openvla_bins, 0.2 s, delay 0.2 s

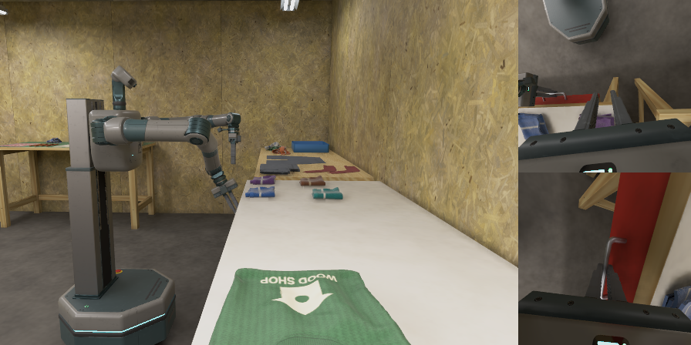R -110 202 1923, 47 88 13, 88 -46 -9, 11. L -153 -61 2217, 0 100 -2, 1 2 100, 29. Base. Camera 1206, 0 -99 -16

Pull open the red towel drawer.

122 128 128 128 128 128 0 128 128 128 128 128 128 58 128 128 128
